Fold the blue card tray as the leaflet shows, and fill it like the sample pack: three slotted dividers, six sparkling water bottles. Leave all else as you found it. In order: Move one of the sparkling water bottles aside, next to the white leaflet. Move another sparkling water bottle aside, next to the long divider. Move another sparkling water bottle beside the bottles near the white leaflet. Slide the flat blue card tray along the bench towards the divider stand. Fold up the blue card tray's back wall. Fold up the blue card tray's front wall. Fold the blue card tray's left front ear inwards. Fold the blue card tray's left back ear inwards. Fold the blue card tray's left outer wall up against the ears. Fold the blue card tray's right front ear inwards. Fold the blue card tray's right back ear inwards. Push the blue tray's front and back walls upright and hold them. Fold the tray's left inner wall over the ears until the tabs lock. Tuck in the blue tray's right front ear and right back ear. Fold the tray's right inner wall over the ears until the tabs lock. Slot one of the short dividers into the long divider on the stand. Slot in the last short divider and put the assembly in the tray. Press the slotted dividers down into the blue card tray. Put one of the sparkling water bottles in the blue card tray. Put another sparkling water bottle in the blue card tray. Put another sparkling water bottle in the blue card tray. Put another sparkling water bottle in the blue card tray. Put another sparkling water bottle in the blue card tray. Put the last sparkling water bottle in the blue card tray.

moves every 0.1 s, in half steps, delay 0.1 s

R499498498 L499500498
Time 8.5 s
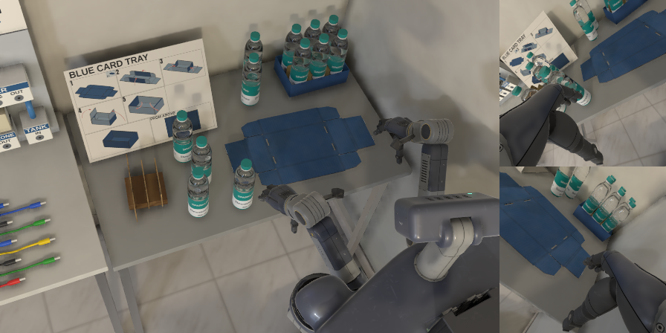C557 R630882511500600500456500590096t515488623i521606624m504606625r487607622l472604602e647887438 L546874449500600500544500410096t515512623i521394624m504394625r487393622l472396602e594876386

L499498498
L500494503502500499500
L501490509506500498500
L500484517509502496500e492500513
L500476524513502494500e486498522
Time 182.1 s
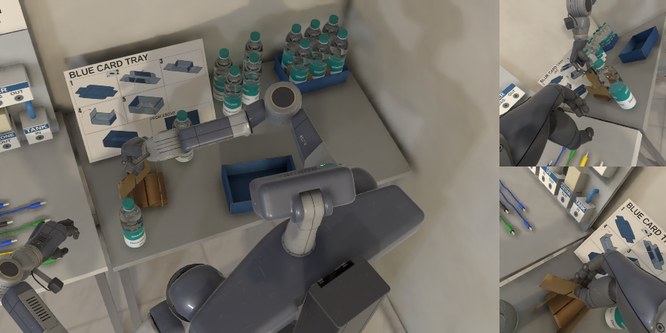C557 R443871479491599492433500574000t516540624i527550624m508554625r490543556l478541551e541806488 L407866420516593534461537416026t515474624i523433625m506433625r490460566l478461559e431842323

R498500490500538500500t505526488m497487493e460496474
R496498491500538500500e459500473
R496498491500538500500e460502472
R498500490500536500500e463504472
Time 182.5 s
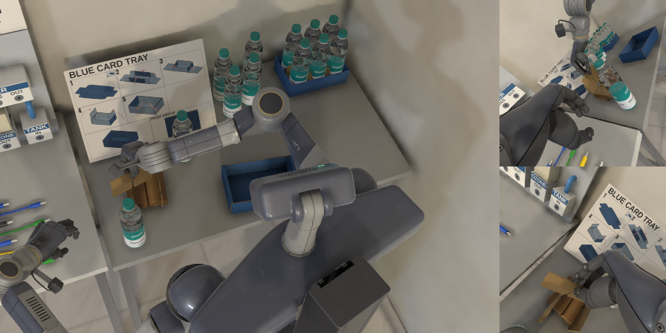C557 R441871477489599495457500591000t516539624i528550624m502553624r490543556l478541551e533805483 L407865420516593534461537416026t515474624i523433625m506433625r490460566l478461559e431842323

R498500490500532500500e466504473
R498498494500526500500t505527487i492486493
R500498497500514500500
hold
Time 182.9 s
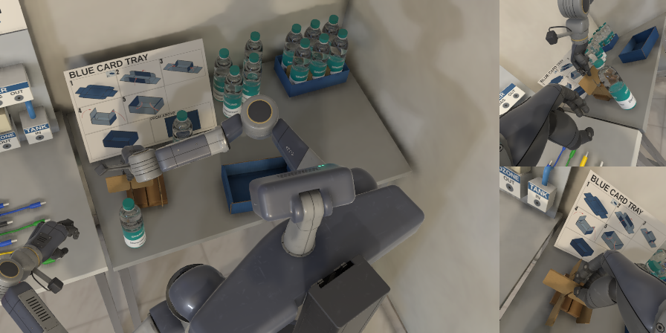C557 R440871476488599497479500598000t517539624i523552625m502551624r490543556l478541551e526806477 L407865420516593534461537416026t515474624i523433625m506433625r490460566l478461559e431842323

hold
R504510499503498500500t503526488i500484493m503492496
R506522501503496500500
R503530500t501526488i498483492m502493496
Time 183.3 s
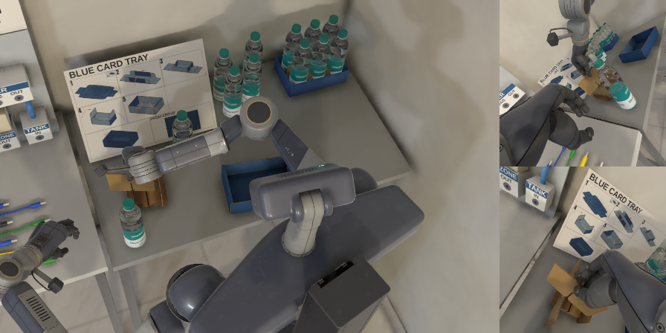C557 R440873476488599498478499598000t518540624i524553625m505550624r490543556l478541551e525806477 L407865420516593534461537416026t515474624i523433625m506433625r490460566l478461559e431842323

R503534500500498500500
R503538500
R504540499e492516496
R503536498e491514494 L503498500
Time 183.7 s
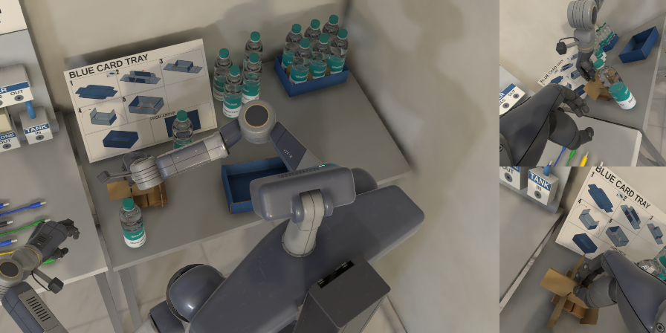C557 R440880476488599498477499597000t518540624i527551625m507552625r490543556l478541551e525811477 L407865420516593534461537416026t515474624i523433625m506433625r490460566l478461559e431842323

R502530499
R502526499t500526488i493484492
R504522499t499520492i494487494m499493496
R504516499t500507498i499495498m500498499
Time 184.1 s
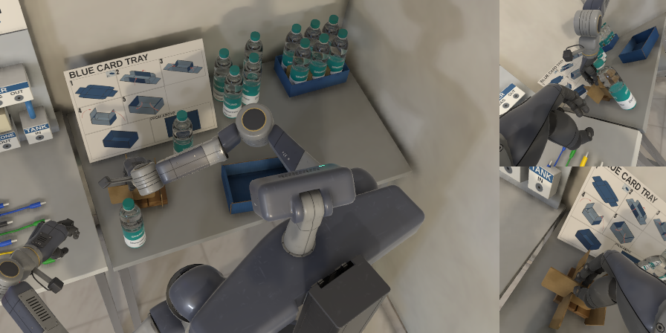C557 R440886476488599498477499597000t517540624i523553625m506552624r490543556l478541551e524813477 L407865421516593534461537416026t515474624i523433625m506433625r490460566l478461559e431842323

Rt501499500i504500500m500501500
Rt501498500i502502500m500502500
Rt500497500i501503500m500503500
Rt500496500i501504500m500504500
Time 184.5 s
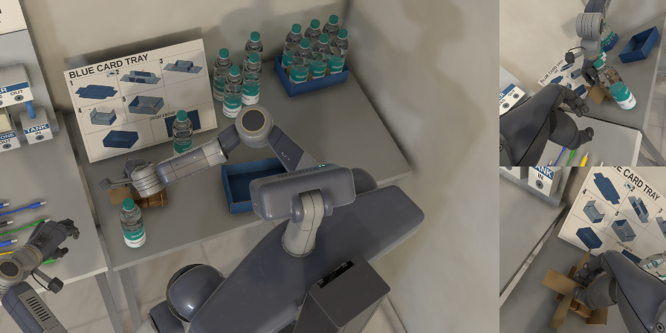C557 R440888476488599498477499597002t518537624i527554625m507554625r490543556l478541551e524814477 L407865421516593534461537416026t515474624i523433625m506433625r490460566l478461559e431842323

Rt499493500i500509500m500508500r500498503l500500503
Rt498495500i498507500r501497504l500499503
Rr500498507l501498506
Rt498500500i498502500m500501501l501499504
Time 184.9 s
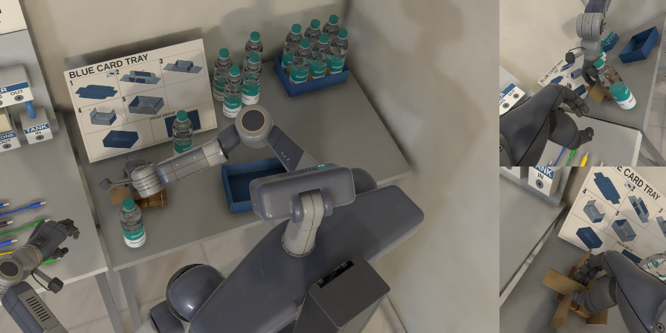C557 R440888476488599498477499597015t517531624i527561625m507561625r490541559l478541553e524814477 L407865421516593534461537416026t515474624i523433625m506433625r490460566l478461559e431842323

Ri498501500r500500504l500500503
Rt499500500l500500502
R502496499r500500502
R502484499
R504468499500498500500l501500501
